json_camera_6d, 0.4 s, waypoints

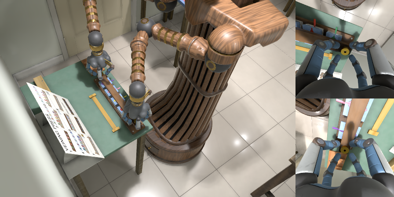R -288 -157 1653, -5 56 83, -99 5 -9, 49, tips 0 -34 179, 34 0 179, 0 34 179, -34 1 179. L -63 118 1481, -5 56 83, 99 -10 13, 49, tips 0 34 179, 34 -1 179, 0 -34 178, -35 0 179. Camera 1383, 6 -56 -83
{"right": {"position": [-0.288, -0.157, 1.653], "rotation": [0.093, 0.829, -0.552, -0.995, 0.050, -0.092], "gripper": 0.049, "thumb": [0.000, -0.034, 0.179], "index": [0.034, 0.000, 0.179], "middle": [0.000, 0.034, 0.179], "ring": [-0.034, 0.001, 0.179]}, "left": {"position": [-0.063, 0.118, 1.481], "rotation": [-0.151, -0.824, 0.546, 0.987, -0.096, 0.128], "gripper": 0.049, "thumb": [0.000, 0.034, 0.179], "index": [0.034, -0.001, 0.179], "middle": [0.000, -0.034, 0.178], "ring": [-0.035, 0.000, 0.179]}}

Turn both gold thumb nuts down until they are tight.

{"right": {"position": [-0.276, -0.198, 1.603], "rotation": [0.093, 0.829, -0.552, -0.994, 0.050, -0.093], "gripper": 0.049, "thumb": [0.000, -0.034, 0.179], "index": [0.034, -0.001, 0.179], "middle": [0.001, 0.034, 0.179], "ring": [-0.034, 0.000, 0.179]}, "left": {"position": [-0.043, 0.078, 1.415], "rotation": [-0.152, -0.824, 0.546, 0.987, -0.097, 0.128], "gripper": 0.049, "thumb": [0.000, 0.035, 0.179], "index": [0.034, -0.001, 0.179], "middle": [0.000, -0.035, 0.178], "ring": [-0.035, 0.000, 0.179]}}
